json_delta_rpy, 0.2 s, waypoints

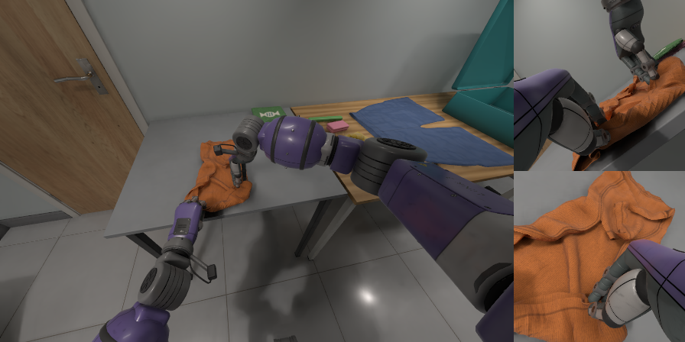R 553 -23 820, -36 8 -93, 93 14 -35, 0, tips 15 39 124, 21 53 125, 4 53 124, -13 48 122. L 472 97 814, 66 -9 -75, -74 14 -66, 0, tips 16 -42 123, 21 -57 125, 4 -58 125, -12 -52 122. Base. Head -11 47. Camera 173 -16 1284, 67 -14 -73, -20 -98 0

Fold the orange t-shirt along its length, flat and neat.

{"right": {"position": {"x": -15.0, "y": -4.1, "z": 0.9}, "rotation": {"roll": -0.1, "pitch": -0.5, "yaw": 0.0}, "thumb": {"thumb_x": 1.2, "thumb_y": 9.2, "thumb_z": -3.0}, "index": {"index_x": -0.1, "index_y": -5.7, "index_z": -2.5}, "middle": {"middle_x": 0.0, "middle_y": -3.0, "middle_z": -1.0}, "ring": {"ring_x": 0.0, "ring_y": -0.3, "ring_z": 0.0}}, "left": {"position": {"x": -0.1, "y": 0.0, "z": -0.1}, "thumb": {"thumb_x": -0.1, "thumb_y": -7.7, "thumb_z": -2.9}, "index": {"index_x": -0.4, "index_y": 5.9, "index_z": -2.1}, "middle": {"middle_x": 0.1, "middle_y": 2.6, "middle_z": -1.0}, "ring": {"ring_x": 0.0, "ring_y": 0.1, "ring_z": 0.0}}, "base": {"forward": 0.2, "left": -0.1, "turn_left": 0.0}, "head": {"pan": 0.1, "tilt": 0.0}}
